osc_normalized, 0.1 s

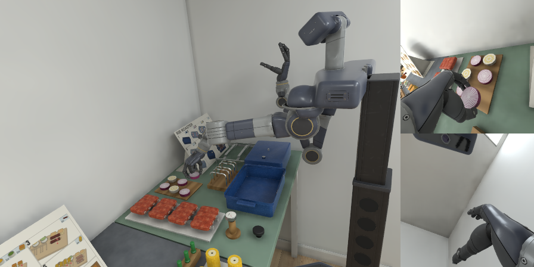R 334 -155 631, 66 14 74, -70 -27 67, 96, tips 15 -12 123, 21 106 124, 4 106 125, -13 107 122, -28 104 102. L 642 189 80, 0 0 -100, -57 -82 0, 49, tips 16 -14 124, 23 -79 125, 6 -78 125, -9 -40 59, -21 -40 53. Base. Camera -144 1003 694, 62 -72 -33, -78 -61 -13

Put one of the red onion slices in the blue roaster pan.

[0.000, 0.000, 0.000, 0.000, 0.000, 0.000, -1.00, 0.000, 0.000, 0.000, 0.000, 0.000, 0.000, 0.000, 0.000, 0.000, 0.000, 0.000, 0.000, 0.000, 0.000, 0.000, -0.063, -0.039, 0.091, 0.000, 0.000, 0.000, 0.28, 0.000, 0.000, 0.000, 0.000, 0.000, 0.000, 0.000, 0.000, 0.000, 0.000, 0.000, 0.000, 0.000, 0.000, 0.000, 0.000, 0.000, 0.000]
